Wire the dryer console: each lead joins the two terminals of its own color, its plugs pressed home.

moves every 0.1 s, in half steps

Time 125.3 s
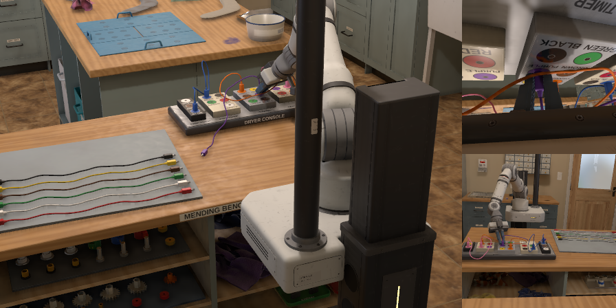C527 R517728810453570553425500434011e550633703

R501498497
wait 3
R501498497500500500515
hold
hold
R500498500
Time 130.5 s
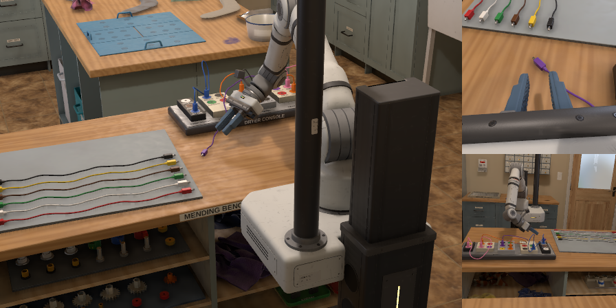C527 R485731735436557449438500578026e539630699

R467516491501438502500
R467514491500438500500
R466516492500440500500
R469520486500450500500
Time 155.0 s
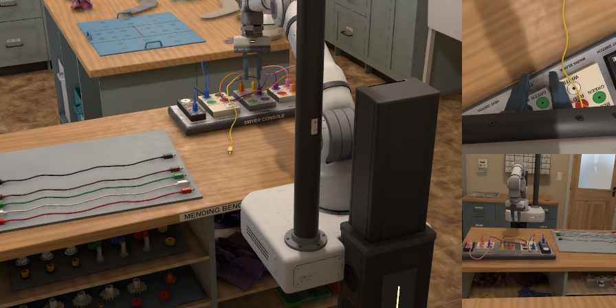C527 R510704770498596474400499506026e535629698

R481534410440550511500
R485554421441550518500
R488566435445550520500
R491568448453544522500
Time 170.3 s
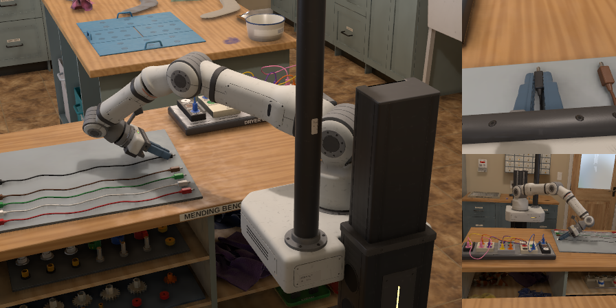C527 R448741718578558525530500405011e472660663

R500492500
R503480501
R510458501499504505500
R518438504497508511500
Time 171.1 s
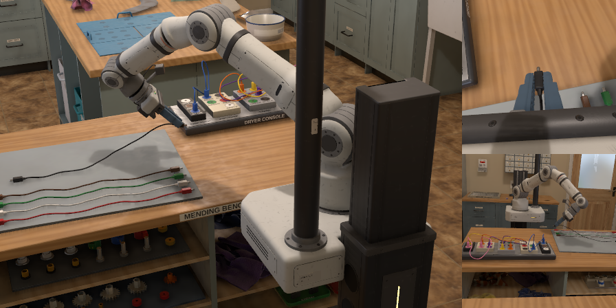C527 R459714719566574511515501401011e485631664

R575414506495522528500
R589434507496518525500
R604458505498516522500
R616478505499514519500
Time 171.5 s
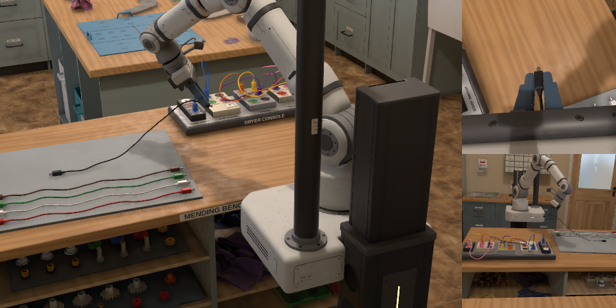C527 R480702721552585501501500400011e505609663

R625490505500514516500
R630494506500514516500
R630496506500512516500
R630498506502512515500
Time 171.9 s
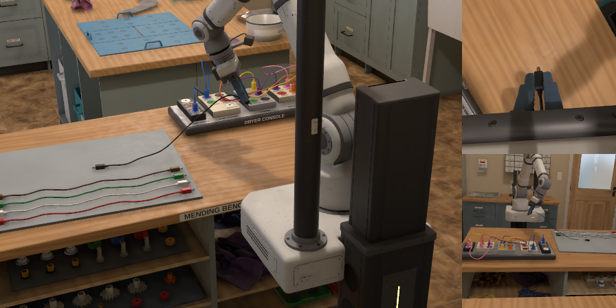C527 R508701722540591496491500400011e524596660

R631498504502512515500
R631496504502512515500
R630496506503512517500
R630496506503512517500
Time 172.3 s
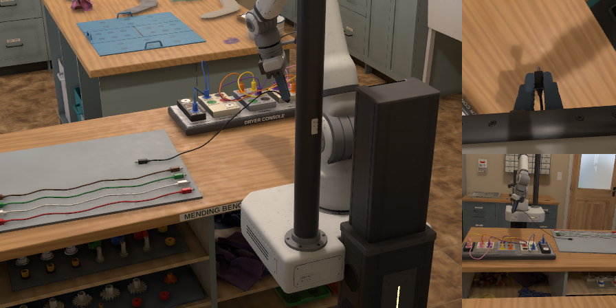C527 R537700723528596495482500402011e542589656

R629498505503512514500
R627498506503512514500
R610498511504512516500
R585498520504512516500
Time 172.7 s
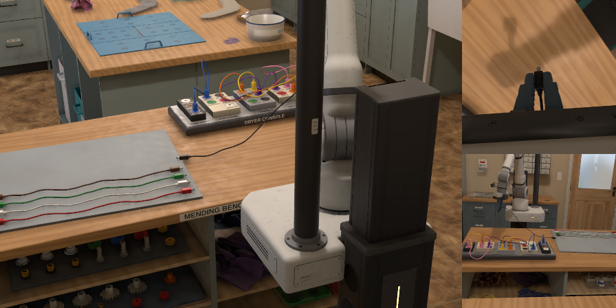C527 R563700725515599496473500404011e555587653

R537500537505514518500
R490502552505516518500
R449504564508516518500
R421504572509516520500
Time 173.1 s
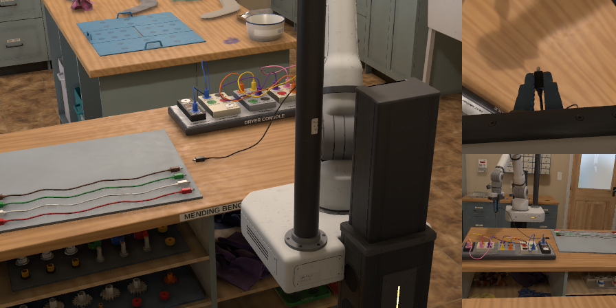C527 R559700737501600499462500407011e558590659

R411504574509516520500
R407506576509516520500
R407506576512516521500
R406506574512516521500
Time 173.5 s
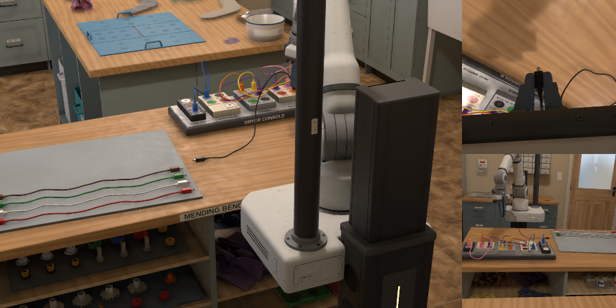C527 R539702754487599507451500413011e553595669

R408504573512516521500
R408506573514516520500
R408506573514516520500
R406506574514516520500
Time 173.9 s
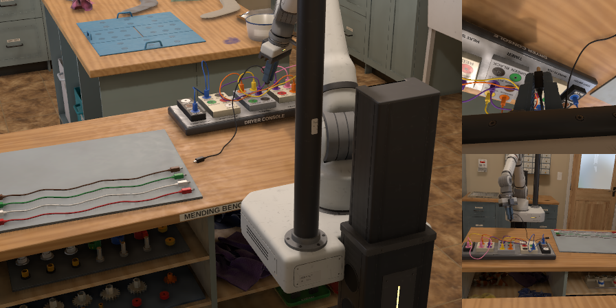C527 R519703770474595518441500419011e548602677

R406506574514516517500
R408506573514516517500
R408506573517516518500
R409506570517516518500
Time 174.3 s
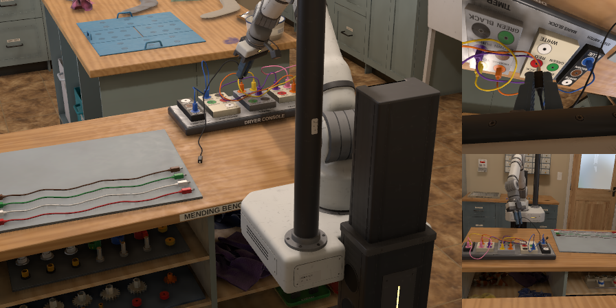C527 R500704786466588532432500427011e540610685

R417506564515516514500
R428504555513514511500
R448502539509508508500
R467502523507504508500
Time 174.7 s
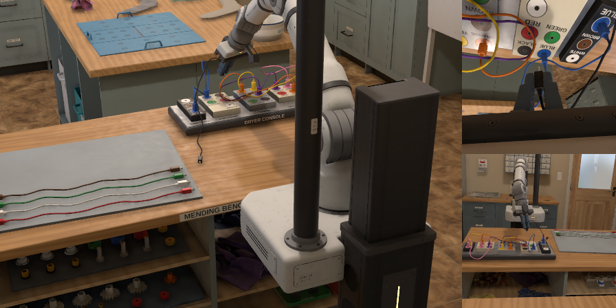C527 R486705796462583542426500433011e534618690

R485500511505502504500
R495500503
hold
hold
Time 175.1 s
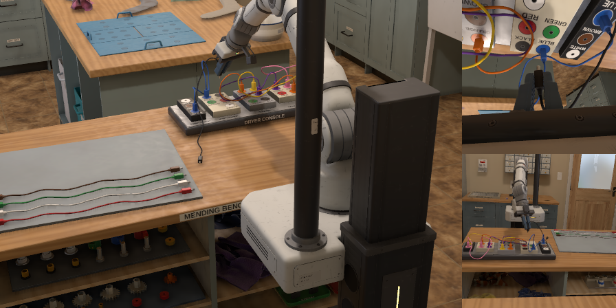C527 R485705797461581543426500433011e533620691

R500502509501500502500
R499508523505502504500
R499516542506500506500
R496522553506500506500
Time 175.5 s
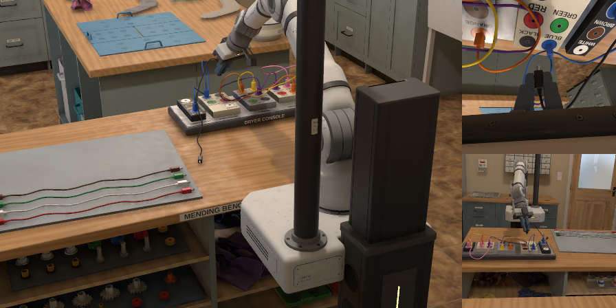C527 R485708804459579545425500433011e533624694

R496528546
R497532531
R500534516
R501536506
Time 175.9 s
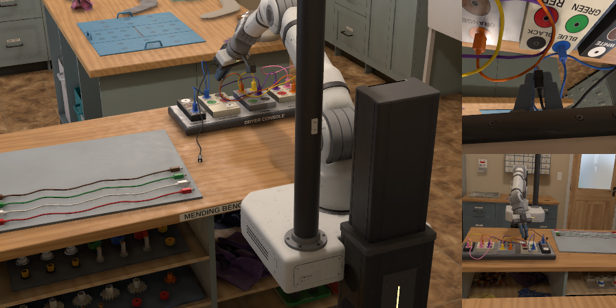C527 R484715810458578546425500434011e532633699

R500538500
R501536497
R499528498
R500518500
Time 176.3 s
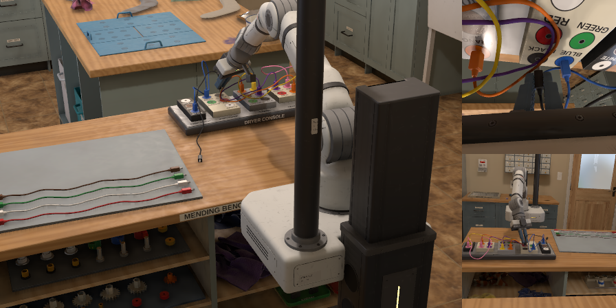C527 R484722810458578547425500434011e532637701

hold
hold
hold
R500506500
R500510500
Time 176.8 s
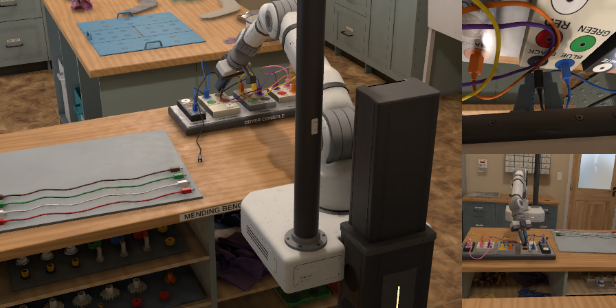C527 R484723810458578547425500434011e532638701

R500514500
R499512498
R499514498
R499520498
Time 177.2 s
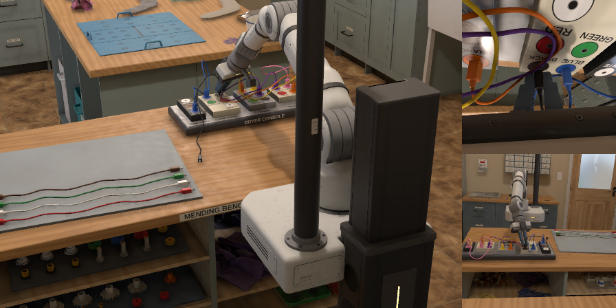C527 R484725810458578547425500434011e531639702

R501526497
R501526497
R501530497
R501530497
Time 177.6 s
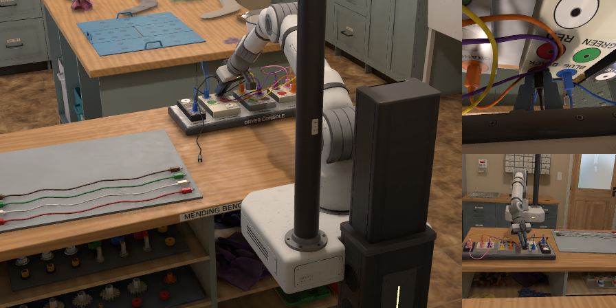C527 R484727810458577548425500434011e531640702

hold
hold
R501522497
R501514497
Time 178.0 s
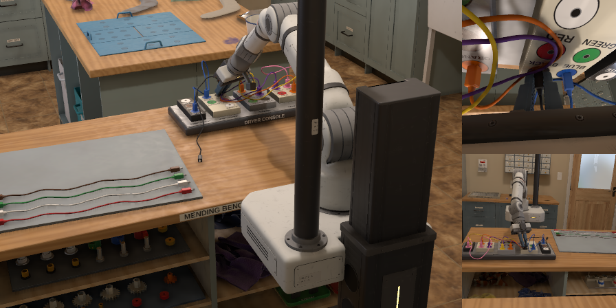C527 R484727810458577548425500434011e531640702

R501506497
R501500497
R502498496
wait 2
R502498499500500500500
hold
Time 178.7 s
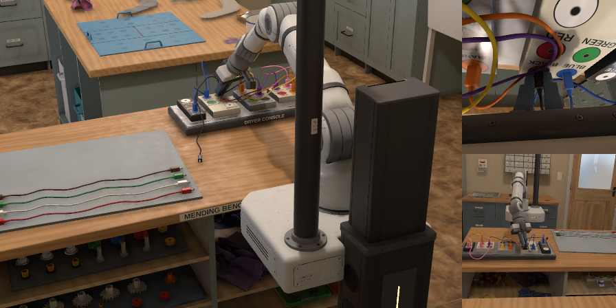C527 R484727810458578547425500434011e531640702

hold
hold
R502498499500500500515
hold
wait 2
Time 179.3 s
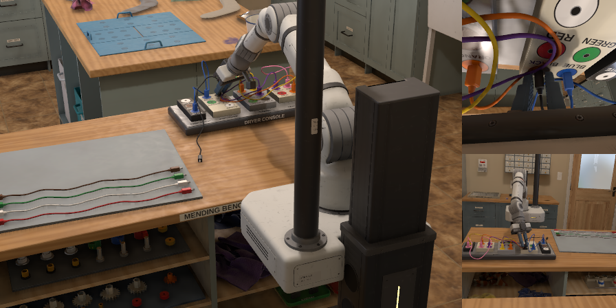C527 R484727810458578547425500434020e531640702

R499500498
hold
R501498497
R502492496
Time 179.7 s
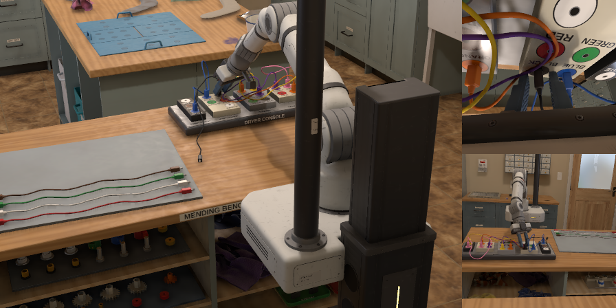C527 R484727810458578547425500434026e531640702

R507480492499500498500
R512460484498502497500
R515442473495504496500
R515428457488506491500
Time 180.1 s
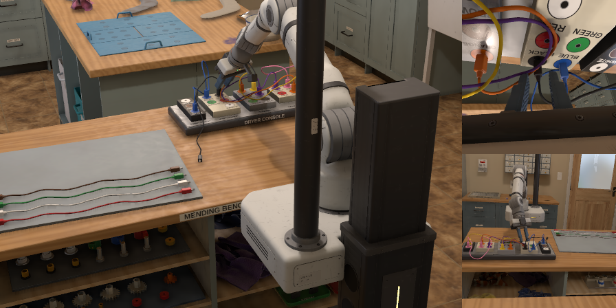C527 R486719806460579546424500435026e532632699

R510424441480510486500
R499434422471514477500
R488452401463518471500
R479474386453524467500
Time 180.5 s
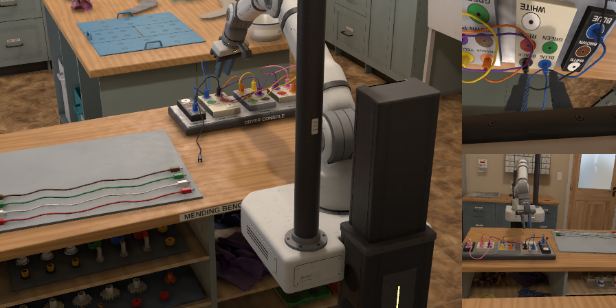C527 R486705790477592532418500443026e529619689

R473490375446528466500
R468498371443528468500
R465502370439528470500
R465506373439528473500
